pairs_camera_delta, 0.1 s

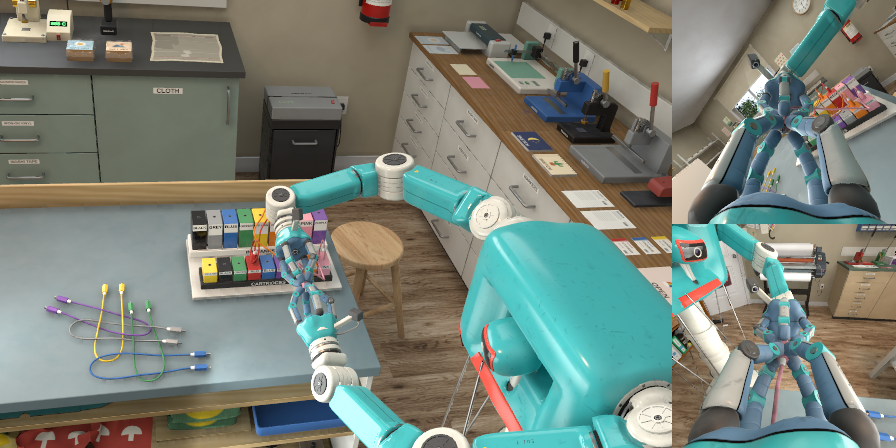R -68 115 1409, 28 74 -61, -80 53 28, 5, tips 0 -7 121, 7 0 121, 0 11 123, -12 0 124. L -59 139 1390, -27 -76 59, 94 -8 32, 12, tips 0 12 122, 9 0 124, 0 -13 123, -15 0 123. Base. Camera 1123, 12 -82 -56

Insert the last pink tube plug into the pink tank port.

R: position x=-7 y=-33 z=+23 rotation rx=+3.0 ry=-0.4 rz=+1.1 grip=-5 thumb thumb_x=+0 thumb_y=+27 thumb_z=-24 index index_x=-37 index_y=+0 index_z=-39 middle middle_x=-1 middle_y=-41 middle_z=-45 ring ring_x=+44 ring_y=+0 ring_z=-47 | L: position x=+0 y=+1 z=+0 rotation rx=+0.2 ry=+0.1 rz=-0.1 grip=+8 thumb thumb_x=+0 thumb_y=+4 thumb_z=+0 index index_x=+3 index_y=+0 index_z=-1 middle middle_x=+0 middle_y=-5 middle_z=+0 ring ring_x=-4 ring_y=+0 ring_z=+0 | base forward=+0 left=+0 turn_left=+0.0
